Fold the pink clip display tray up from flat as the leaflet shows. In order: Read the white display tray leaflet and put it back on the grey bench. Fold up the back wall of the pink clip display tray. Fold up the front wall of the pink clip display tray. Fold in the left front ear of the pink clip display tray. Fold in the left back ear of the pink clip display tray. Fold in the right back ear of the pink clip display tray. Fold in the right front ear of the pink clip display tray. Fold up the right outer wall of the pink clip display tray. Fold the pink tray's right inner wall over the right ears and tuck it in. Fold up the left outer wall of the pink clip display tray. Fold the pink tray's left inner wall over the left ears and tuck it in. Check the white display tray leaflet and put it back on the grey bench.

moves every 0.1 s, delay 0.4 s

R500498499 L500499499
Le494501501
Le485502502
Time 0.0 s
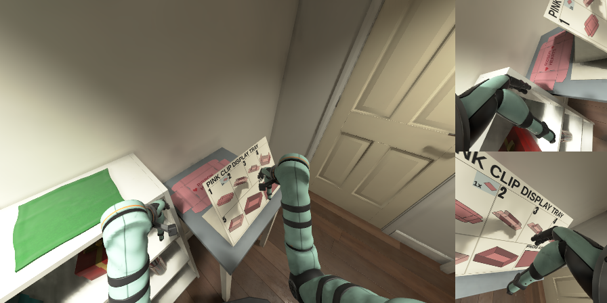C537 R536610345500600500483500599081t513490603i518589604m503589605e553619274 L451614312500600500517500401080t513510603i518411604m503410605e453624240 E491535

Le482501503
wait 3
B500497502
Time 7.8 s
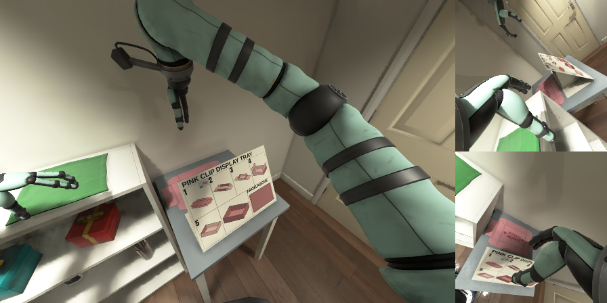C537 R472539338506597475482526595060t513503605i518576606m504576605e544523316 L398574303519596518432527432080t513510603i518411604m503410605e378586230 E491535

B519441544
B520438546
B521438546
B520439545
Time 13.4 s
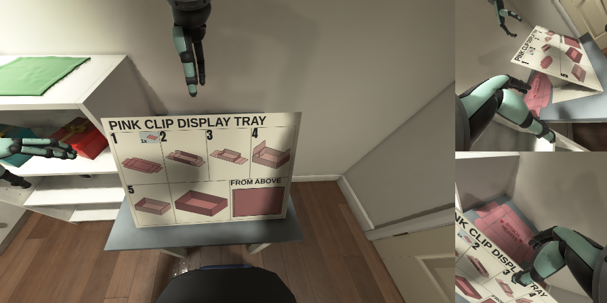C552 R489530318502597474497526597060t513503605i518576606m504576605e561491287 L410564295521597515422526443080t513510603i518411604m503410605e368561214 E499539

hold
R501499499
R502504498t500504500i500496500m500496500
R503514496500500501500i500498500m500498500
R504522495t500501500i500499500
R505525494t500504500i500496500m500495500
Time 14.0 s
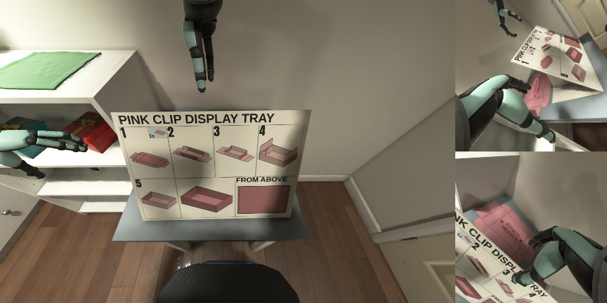C552 R490530318501597474498526597060t513503605i518576606m504576605e562491286 L411564297522597514421526444080t513510603i518411604m503410605e368561216 E500539

R504524494t500504500
R502520494m500495500
R502516494t500508500i500495500m500495500
R502515494t500504500m500495500
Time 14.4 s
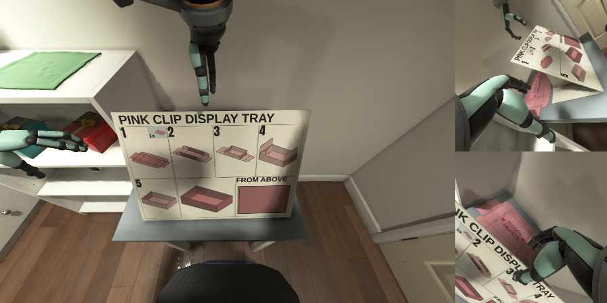C552 R491539317501597474498526597054t513506605i518573606m504573605e565494288 L411564297522597514421526444080t513510603i518411604m503410605e368561216 E500539

R501512495t500504500i500495500m500495500
Rt500504500i500495500m500496500
R501500499t499500500i500499500m500499500
Rt500505499i500496499m500498499
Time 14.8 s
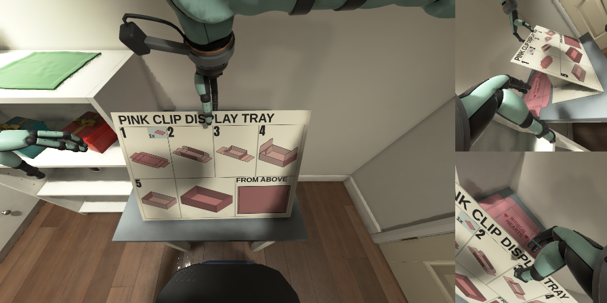C552 R492548315501597474498526597041t513513605i518567606m504566605e567497290 L411564296522597514421526444080t513510603i518411604m503410605e368561216 E500539

Rt500501500i500497500m500498500
Rt500505500i500495500m500495500
Ri500496500
Rt500504500i500495500m500495500
Rt500504500i500495500m500495500
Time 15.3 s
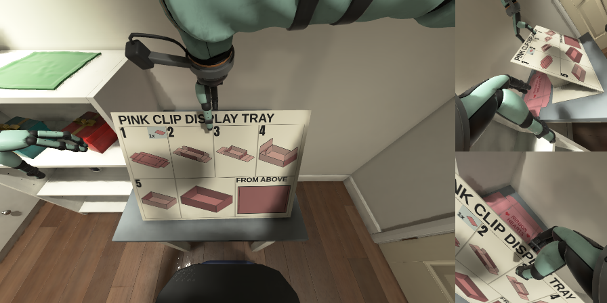C552 R492549314501597474498526597033t513516604i518562605m504562605e566497290 L411564297522597514421526444080t513510603i518411604m503410605e368561216 E500539

Rt500504500i500495500m500495500
Rt500504500i500495500m500495500
Rt500505500i500495500m500495500
Rt500505500i500495500m500495500
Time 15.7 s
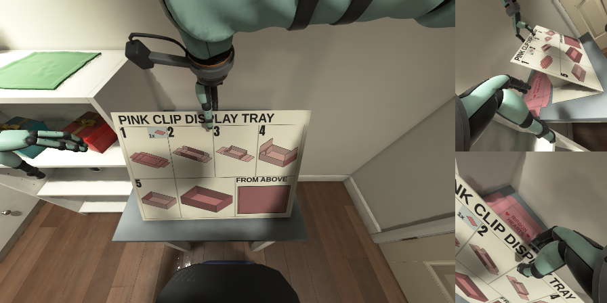C552 R492549314501597474498526597024t513520605i518557605m504557605e566497290 L411564297522597514421526444080t513510603i518411604m503410605e368561216 E500539

Rt500505500i500495500m500495500
Rt500505500i500494500m500495500
Rt500505500i500494500m500495500
Rt500505500i500494500m499500500
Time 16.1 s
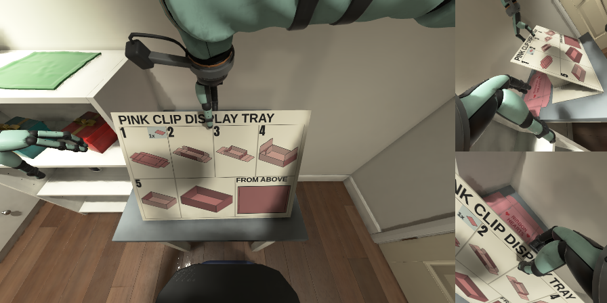C552 R492549314501597474498526597013t513525605i518551605m504550605e566497290 L411564297522597514421526444080t513510603i518411604m503410605e368561216 E500539

Rt500505500m500501500
Rt500502499m500498499
Rt501509497i499493498m500496499
Rt501515494i499490496m500494498
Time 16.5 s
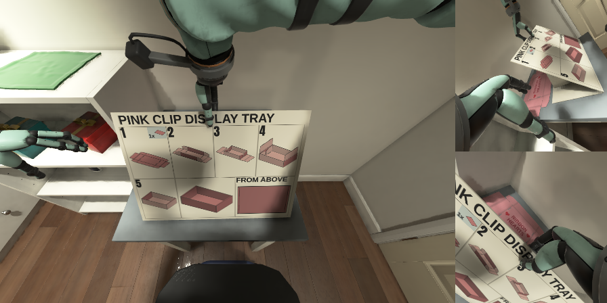C552 R492549314501597474498526597002t513531605i518545606m504545606e567497290 L411564296522597514421526444080t513510603i518411604m503410605e368561216 E500539

Rt502518493i499489495m500495498
R501498498i499488495m501494497
R501494491502500501500
R502488483504500501500
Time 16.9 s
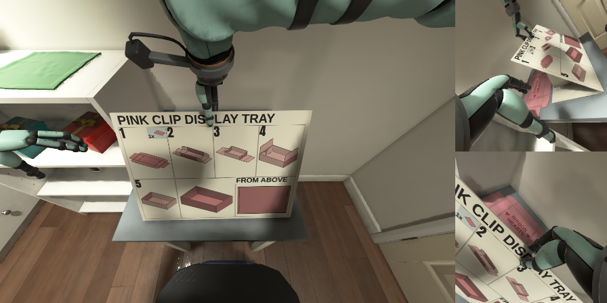C552 R492549314501597474498526596000t513531605i518543606m503544605e566497290 L411564296522597514421526444080t513510603i518411604m503410605e368561216 E500539

R502484478505500500500
R502483477505500500500
R505481482505500500500
R509480487504500500500
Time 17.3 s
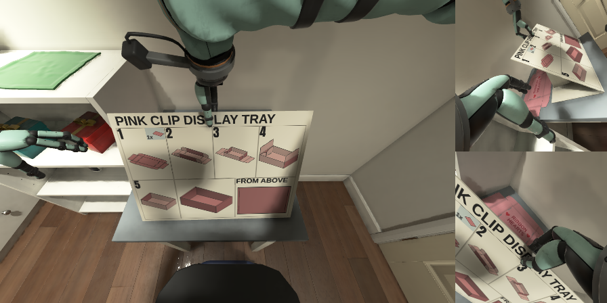C552 R492547311500597477498523597000t514532604i520542606m504543605e567495288 L411564296522597514421526444080t513510603i518411604m503410605e368561216 E500539

R516478493504500500500
R522477497505500500500 L503498499
R528483499 L512500501501501501500
R532489500501500500500e528505494 L524502504502502503500
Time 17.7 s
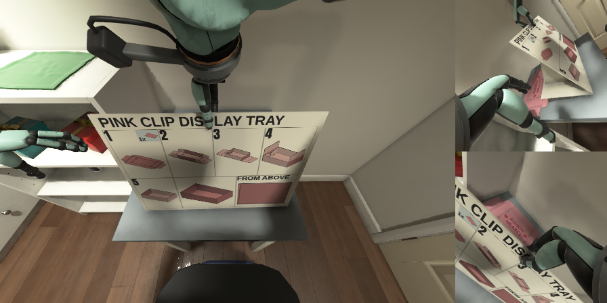C552 R494540303500599484498516599000t514532605i520542605m504543605e570488283 L411564297522597514421526444080t513510603i518411604m503410605e368561216 E500539

R537494502e533510494 L536505508502503505500
R541497503e536511492 L545507510503504505500
R543498503500500499500 L550507511503504505500
R542498502 L552506511503504505500
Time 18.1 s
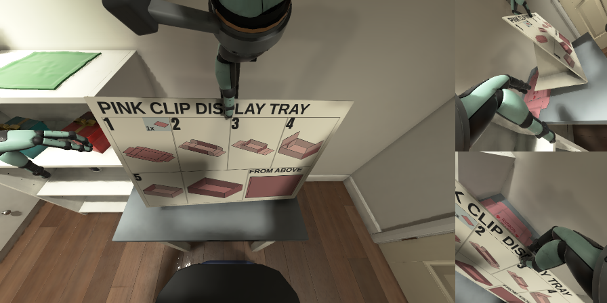C552 R505533303499599489498511599000t513532605i520542605m504543605e582487278 L416565298520597515420525445080t513510603i518411604m503410605e368560219 E500539

R541498501 L550507510504505505500
R541498502 L545507510504504505500
R541498502t503518493 L539506513503504504500e511505548
R542498502 L534506517503505504500e514532552
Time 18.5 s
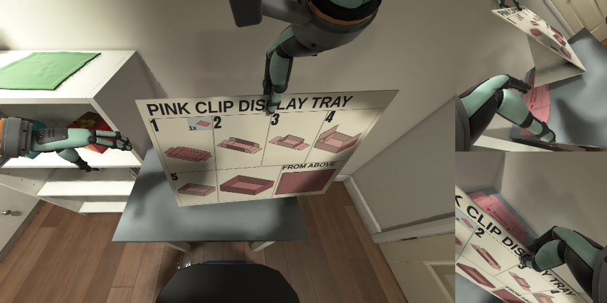C552 R523533305499599489498511599000t513532605i520542605m504543605e598492273 L436569303512598517415519451080t513510603i518411604m503410605e367549231 E500539

R541498503 L530507521504505504500e519530549
R540497503 L526508524504505504500
R534497501 L522508529504506505500
R526498499 L518510534504507505500
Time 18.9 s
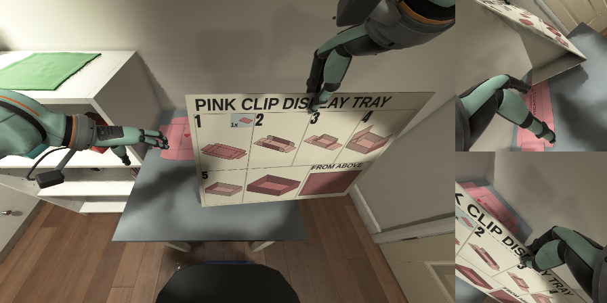C552 R541533306499599489497511599000t514532605i520542605m504543605e612499264 L453573310506598521410514458080t513510603i518411604m503410605e371547251 E500539

R515498499 L516511538505508505500
L514511542505508506500
L513512542505508506500
L513511540505508505500
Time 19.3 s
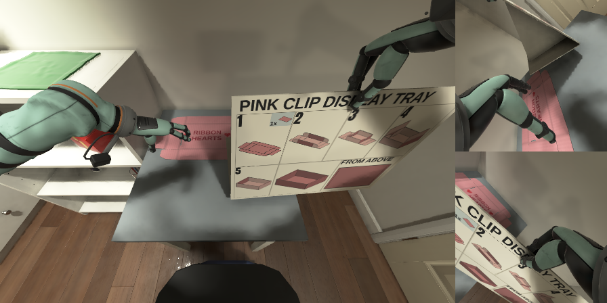C552 R556533307500599489497511599000t514532605i520542605m504543605e621505254 L463577323501597525406509467080t513510603i518411604m503410605e381556269 E500539

L511509534504507504500
L508507525503505504500
L504503514
L501500504502501501500
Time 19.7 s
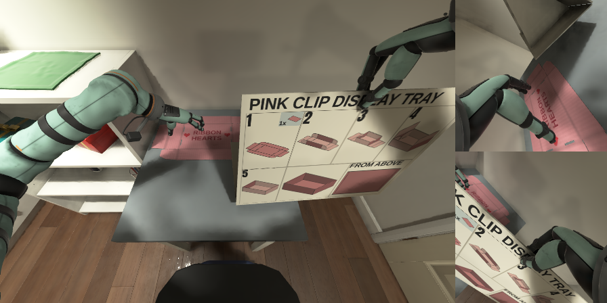C552 R558533307500599489498511599000t514532605i520542605m504543605e622506253 L469583342497595531402503480080t513510603i518411604m503410605e394561281 E500539

L500499499
R499497499
hold
R500498499
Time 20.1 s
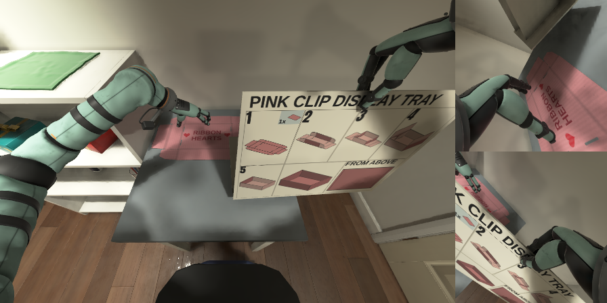C552 R558533307500599489498511599000t514532605i520542605m504543605e622506253 L471585350495594533401500485080t513510603i518411604m503410605e399562285 E500539

hold
R499498499 L499498500
hold
L499498499
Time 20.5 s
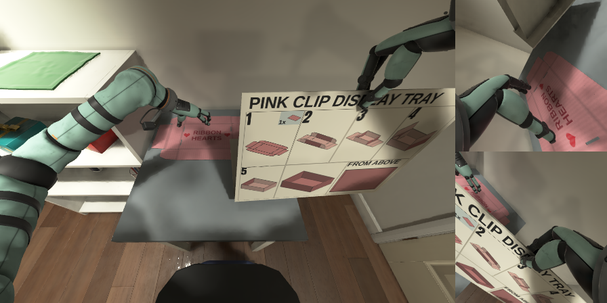C552 R558533308500599489498511599000t514532605i520542605m504543605e622506253 L471585350495594534401500485080t513510603i518411604m503410605e399562285 E500539

hold
Rt504518493m500494497
L500500502501500500500
L502504511503500500500
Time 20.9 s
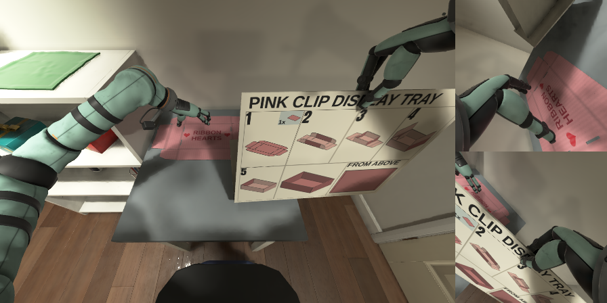C552 R557533308500599489498511599000t514532605i520542605m504543605e622506254 L471585350495594534401500485080t513510603i518411604m503410605e399562286 E500539

L505508521505501499500
L508510529508502500500
L509512534509502500500
L509514536510502500500
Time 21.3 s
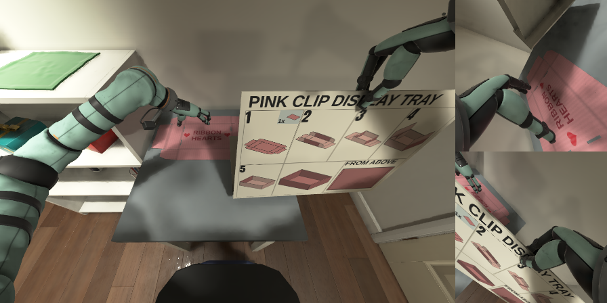C552 R557533308500599489498511599000t514532605i520542606m504543605e622506254 L471586353495593536401500485080t513510603i518411604m503410605e401563286 E500539

L509514536510502500500
L509514536510502500500
L509514537511502500500
L508514537511502500500
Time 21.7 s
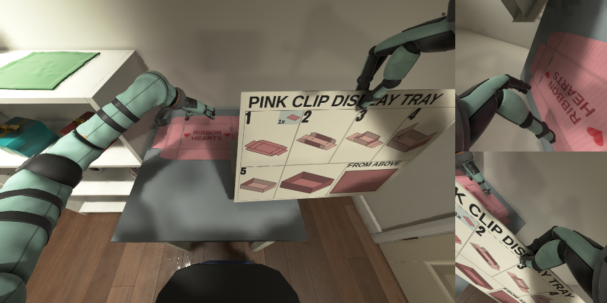C552 R557533308500599489498511599000t514532605i520542606m505543605e621506254 L475592368496588547401502489080t513510603i518411604m503410605e410568290 E500539

L508513534510502500500
L507513528508502500500
L505512520506501500500
L503512510504500501500
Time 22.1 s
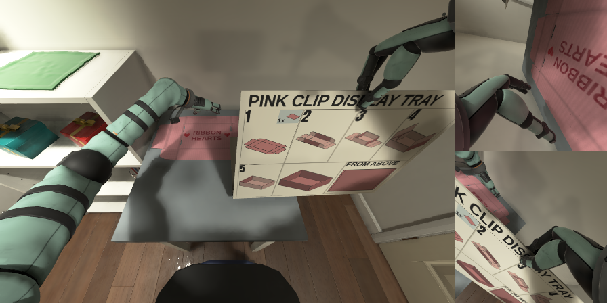C552 R557533308500599489498511599000t514532605i520542606m505543605e621506253 L479599385499581559400503493080t513510603i518411604m503410605e425570295 E500539

L501512504
L499512501502499500500
L499509498
hold
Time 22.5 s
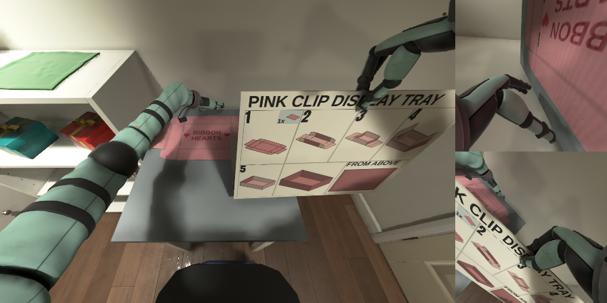C552 R557533307500599489498511599000t514532605i520542606m504543605e621506253 L481606395500576565400503496080t513510603i518411604m503410605e438567298 E500539

L499500497500500500500
hold
hold
L499499492t502500500
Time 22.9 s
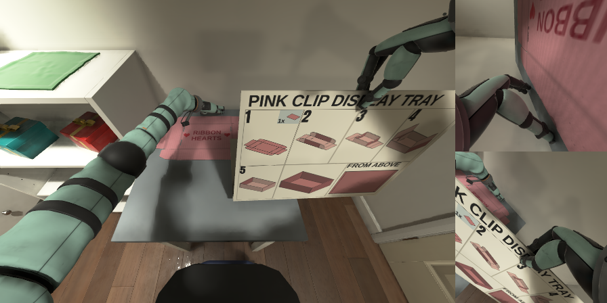C552 R557533308500599489498511599000t514532605i520542606m505543605e621506254 L482610396499575566400504495080t512511603i517411604m503410605e441567298 E500539

L499499485499500500500i502500500
L498499477498500500500t503500500
R498497500 L498499471497500500500
R498497507 L499499468496501500500
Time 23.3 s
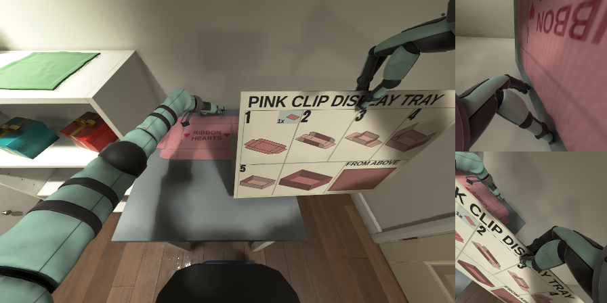C552 R557533308500599489498511599000t514532605i520542606m504543605e621506254 L482610396499575566400504495080t511511603i517411604m503410605e439569297 E500539

R499498515m499493496 L499500468495501500500i502501501
R500498519 L499500469495500500500t503499501
R499498520 L500500469495500499500i502502501
R499498520 L500500468495501499500
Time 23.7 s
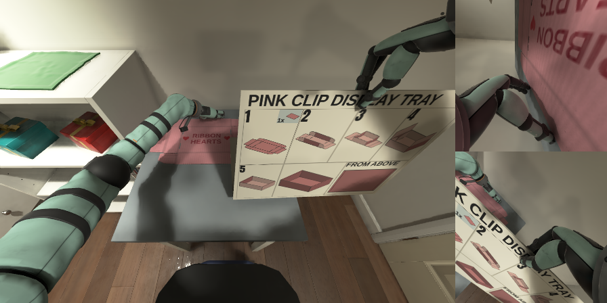C552 R557533309500599489498511599000t514532605i520542606m505543605e621506255 L482610385499577563400503495080t512511603i518410604m503410605e426576293 E500539

R499497519 L499500468495501500500
R499497519501501500500 L499500468495500500500
R499498519 L500500468495500500500
R499498519 L500500469495501500500
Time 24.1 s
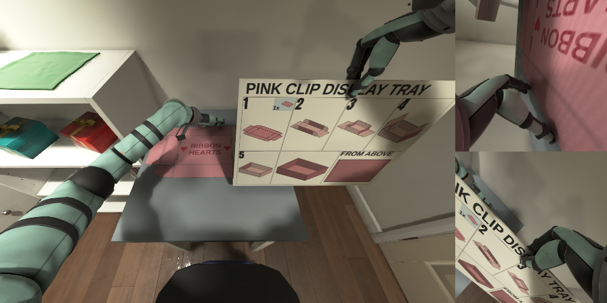C552 R557533319500599489498511599000t515532605i520542606m502542604e618506260 L482610371500581558400503495080t512511603i518411604m503410605e417580287 E500539

R499498519 L499500469495501500500
R499497519 L499500468495500500500i501500500
R499497519 L500500468495500500500
R500498519 L500500469495500500500t504500500
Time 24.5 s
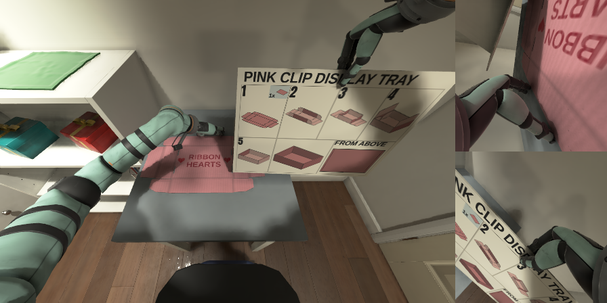C552 R557533328500599489498511599000t515532605i520542606m502542604e615506265 L482609358500585553400503495080t512510603i518411604m503410605e410582283 E500539

R500498517 L500500469495501500500
R499498509 L499500468495501500500
L500500468495500500500i501499500
L500500468495500500500t503499500
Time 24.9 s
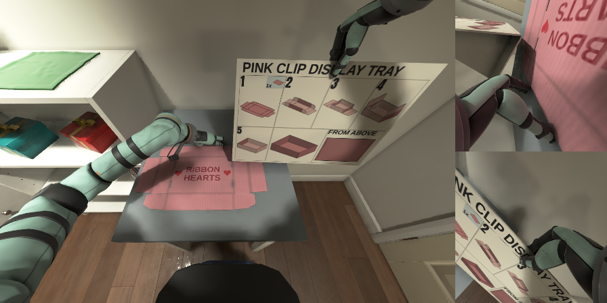C552 R557533337500599489498511599000t515532605i520542606m502542604e612507271 L483609344500588548400503494080t513510603i518412605m503410605e404582279 E500539

R500497498t501518492i497488494m502493496 L500500468495500500500
L500500469495500500500t503498500
Rm501494497 L500500469495500500500
Rt501518493i495488495m500495498 L499500469495500500500t504498500
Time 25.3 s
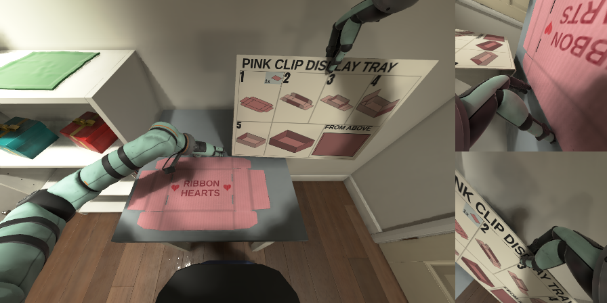C552 R557533340500599489498511599000t515532605i520542606m502542604e611507272 L483609331500591542400503495080t513511603i518411604m503410605e399582275 E500539

L500500469495500499500t504498500i500501500
L500500471496500500500t504497501e495504492
L500500475496500500500t504497501e497505493
L500500485t505497501e498503496
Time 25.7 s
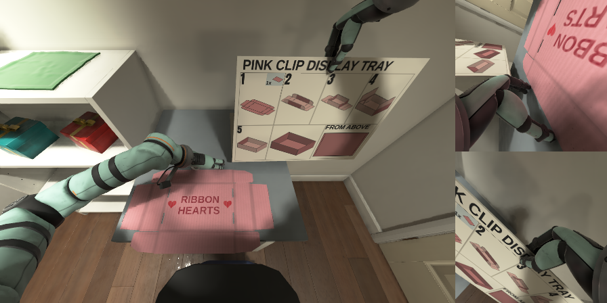C552 R557533340500599489498511599000t514531605i521541605m504543605e611507272 L483609318500593536400502495080t513510603i519410604m503410605e395582272 E500539

L500500494t505496501
Lt506497500
Lt506498500
Li499500500
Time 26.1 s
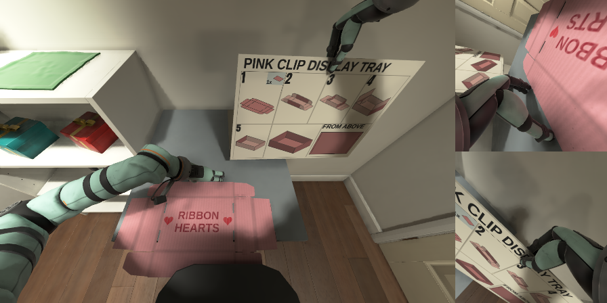C552 R557533340500599489499511599000t514531605i520541605m504543605e611507272 L483609308500595532400502495080t512508603i518411604m503410605e394583269 E500539

hold
Rt503519492i497490495m500494496
R499497498
hold
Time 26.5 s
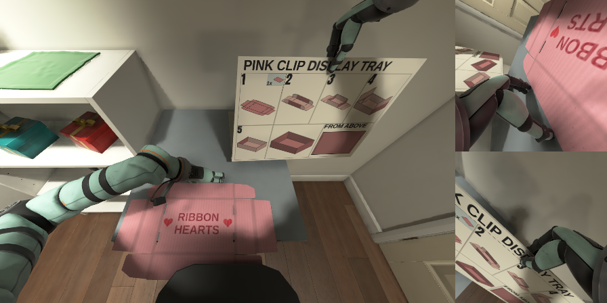C552 R557533340500599489499511599000t514531605i520541605m504543605e611507272 L483609308500595531400501495080t513508603i518411604m503410605e394583269 E500539

Ri499492497m500495497
Li501500500
hold
hold
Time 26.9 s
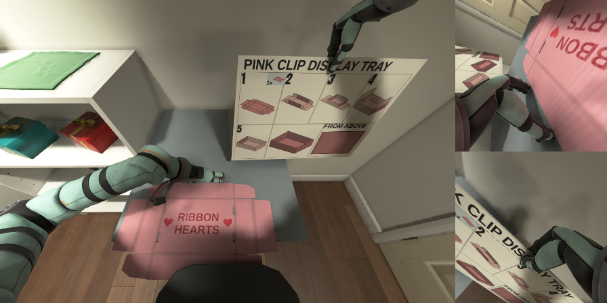C552 R557533340500599489499511599000t513531605i517540605m504542604e611507272 L483609308500595531400501495080t513508603i517411604m503410605e394583269 E500539

hold
hold
hold
hold
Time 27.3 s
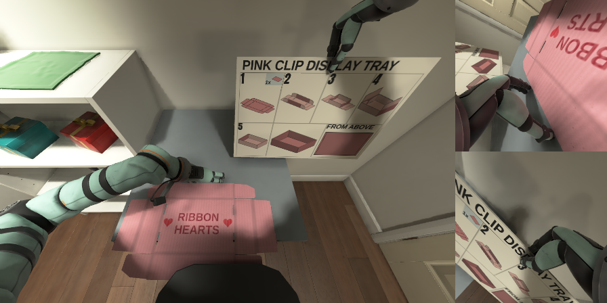C552 R557533340500599489498511599000t514531604i517542605m504542604e611507272 L483609308500595531400501495080t513508603i518411604m503410605e394583269 E500539

hold
hold
hold
hold
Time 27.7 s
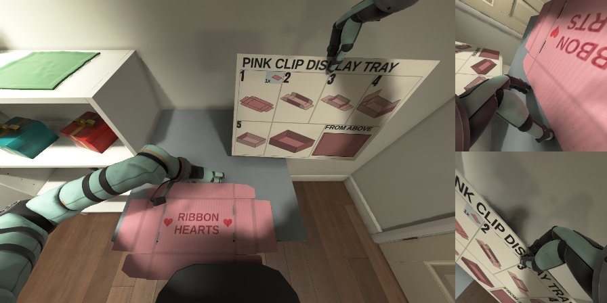C552 R557533340500599489498511599000t514532604i517542605m504542604e611507272 L483609308500595531400501495080t513508603i518411604m503410605e394583269 E500539

Li500501500
Li499502500
Lt505499500i499503501
Rt502519492 Lt504499500i500502501
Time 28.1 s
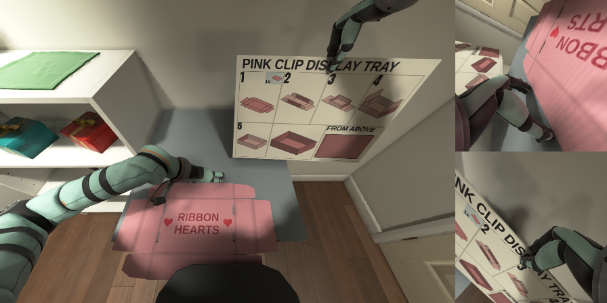C552 R557533340500599489499511599000t514531604i517542605m504542604e611507272 L483609308500595531400501495080t513508603i518411604m503410605e394583269 E500539

hold
Li501499500
hold
Li501498499
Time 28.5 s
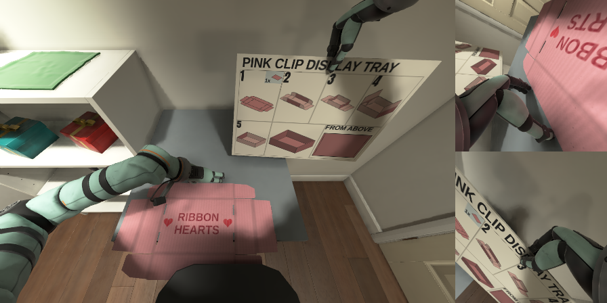C552 R557533340500599489498511599000t514532604i517542605m504542604e611507272 L483609308500595531400501495080t513508602i517413604m503410605e394583269 E500539

hold
hold
Li500501500
Li500500501
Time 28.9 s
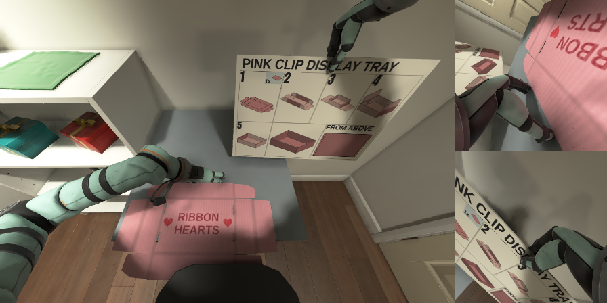C552 R557533340500599489498511599000t514532604i517542605m504542604e611507272 L483609308500595531400502495080t513508602i518412604m503410605e394583269 E500539

hold
hold
hold
hold
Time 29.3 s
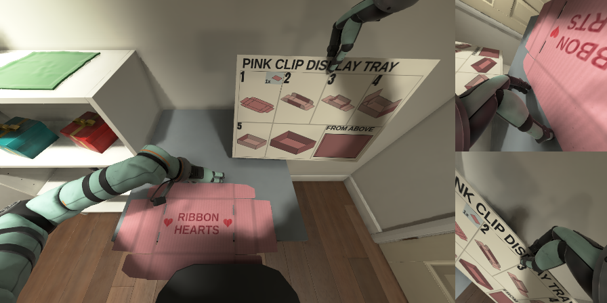C552 R557533340500599489498511599000t514532604i517542605m504542604e611507272 L483609308500595531400501495080t513508602i518411604m503410605e394583269 E500539

R488498499 L499489498
R474499499 L497478497499500499500
R464499499 L490473496496502499500t498502501
R459499498 L484473494493504500500t497503501
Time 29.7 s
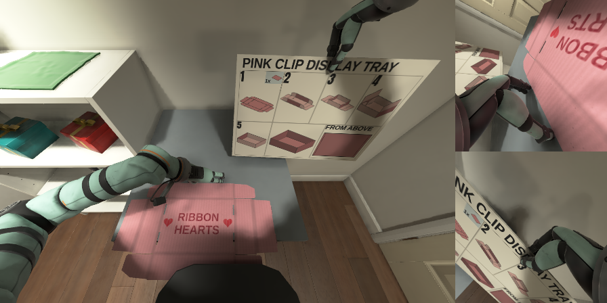C552 R557533340500599489498511599000t514532604i517542605m504542604e611507272 L483609308500595531400502495080t513508602i518411604m503410605e394583269 E500539

R459500497 L477473492491505500500t497503500
R462501498 L473473490488505500500t498501500
R466502498 L472473489487505501500
R471504498t501519492m500496498 L472473490488506501500
